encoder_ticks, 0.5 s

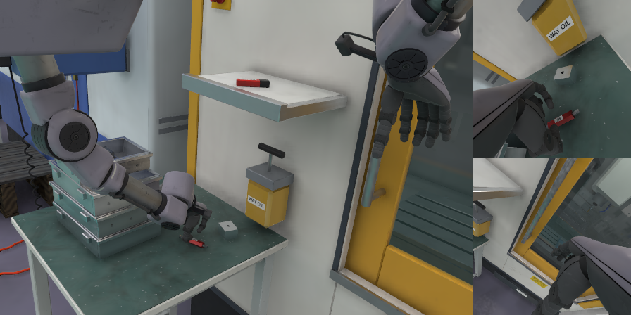R joints -43 128 136 13 -40 119, 446 -292 456, 0 0 -100, 100 0 0, 96, tips 15 -12 123, 26 105 124, 5 106 125, -16 106 122, -40 102 103. L joints 6 -10 44 -65 -31 75, 450 205 24, -3 8 -100, -90 -44 -1, 17, tips 15 -24 108, 23 -69 110, 5 -43 74, -11 -40 66, -27 -38 59. Torso joints 663. Base. Camera -179 -545 661, 67 64 -37, 71 -70 8
1561,3504,3590,2192,1594,3398,96,15,-12,123,26,105,124,5,106,125,-16,106,122,-40,102,103,2113,1937,2547,1311,1693,2898,17,15,-24,108,23,-69,110,5,-43,74,-11,-40,66,-27,-38,59,663,0,0,2048

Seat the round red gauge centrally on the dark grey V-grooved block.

1561,3503,3590,2192,1594,3397,96,15,-12,123,26,105,124,5,106,125,-16,106,122,-40,102,103,2152,1956,2427,1197,1730,3089,17,15,-24,108,23,-68,110,5,-43,74,-11,-40,65,-27,-38,59,663,0,0,2048
